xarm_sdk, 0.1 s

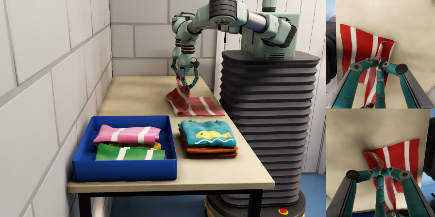R 431 -56 133, 0 0 -100, -72 70 0, 4, tips 0 -12 143, 8 4 142, -8 3 142. L 429 151 131, 0 0 -100, 70 72 0, 5, tips 0 4 146, 10 -8 145, -12 -8 144. Base. Camera 652 1603 506, -8 -95 -31, -100 8 1
right.set_servo_cartesian([430.5, -56.1, 133.1, 179.8, 0.1, -134.2])
right.set_gripper_position(23)
right.move_thumb(0.0, -11.8, 142.9)
right.move_index(8.1, 3.8, 141.5)
right.move_middle(-8.3, 3.4, 141.8)
left.set_servo_cartesian([429.3, 151.1, 131.0, 179.8, -0.1, 135.7])
left.set_gripper_position(31)
left.move_thumb(0.0, 4.3, 145.8)
left.move_index(9.9, -7.8, 145.4)
left.move_middle(-12.3, -8.2, 144.1)
base.move(0.0, 0.0, 0.0)

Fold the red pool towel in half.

right.set_servo_cartesian([405.4, -56.8, 116.9, 179.7, -0.1, -134.2])
right.set_gripper_position(150)
right.move_thumb(0.0, 12.9, 125.8)
right.move_index(-20.8, -12.0, 116.1)
right.move_middle(21.5, -12.2, 115.4)
left.set_servo_cartesian([404.2, 151.5, 115.8, 179.9, -0.2, 135.7])
left.set_gripper_position(228)
left.move_thumb(0.0, -26.3, 121.1)
left.move_index(-26.7, 15.9, 109.8)
left.move_middle(20.4, 12.4, 114.6)
base.move(0.0, 0.1, 0.0)
